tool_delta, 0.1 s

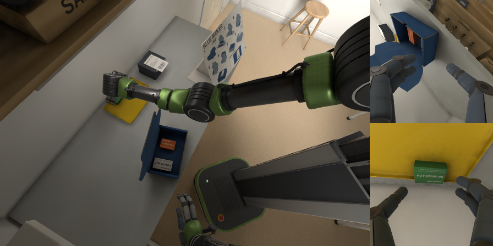R -283 753 461, -38 92 10, -26 0 -97, 82, tips 0 -50 145, 12 49 146, -12 49 146. L 47 687 -43, -29 64 71, -14 71 -70, 52, tips 0 35 146, 12 -33 146, -12 -34 147. Base. Camera 1617, 8 92 38, 100 -9 0

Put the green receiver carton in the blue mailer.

R513500530500500501499t500500500i500500500m500500500 L500500500500500500499t500501500i500500500m500499500
